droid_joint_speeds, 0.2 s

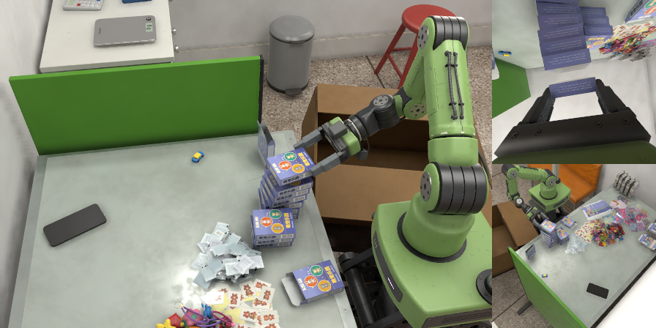R joints 100 53 4 133 -61 18 -104, 247 -246 937, 90 23 -37, -25 97 0, 77. Torso joints 195. Camera 545 588 1836, -12 -68 -73, -99 16 1

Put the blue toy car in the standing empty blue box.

[-0.03, 0.20, -0.02, -0.04, 0.03, -0.08, -0.14, 0.22, 0.000]
